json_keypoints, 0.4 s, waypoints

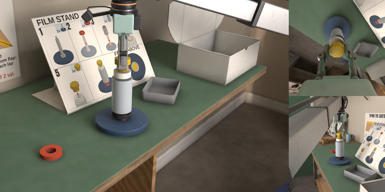R 871 -506 192, 0 0 -100, -75 -66 0, 43. Camera 1571 82 522, -73 -53 -43, -60 80 4
{"arm": {"points": [870.3, -506.4, 312.4, 894.2, -485.5, 192.5, 846.8, -527.0, 192.4]}}

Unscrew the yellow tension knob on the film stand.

{"arm": {"points": [870.0, -507.0, 312.3, 907.6, -496.1, 192.4, 832.6, -518.1, 192.3]}}
